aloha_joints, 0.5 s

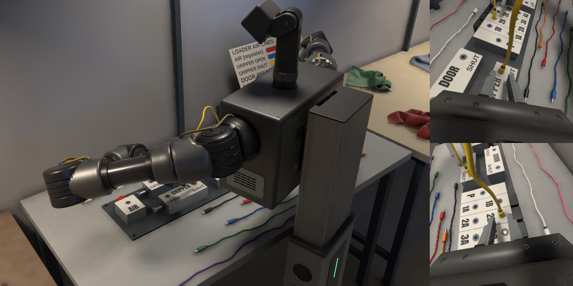R joints 86 67 -121 131 -19 -3 -118, 387 -206 90, 17 71 -68, 97 -24 0, 26. L joints 74 42 -102 130 -32 -11 -112, 353 53 89, -5 -73 -68, -100 7 0, 26. Torso joints 730. Base. Camera -474 985 1002, 52 -68 -53, -79 -61 0
[1.293, 0.738, -1.778, 2.274, -0.559, -0.197, -1.956, 0.24, 1.507, 1.163, -2.106, 2.283, -0.333, -0.061, -2.052, 0.24, 0.730, 0.000, 0.000, 0.000]

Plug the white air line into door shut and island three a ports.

[1.622, 0.662, -1.788, 2.329, -0.894, -0.102, -1.647, 0.24, 1.857, 1.016, -2.065, 2.408, -0.777, -0.072, -1.585, 0.24, 0.728, 0.000, 0.000, 0.000]
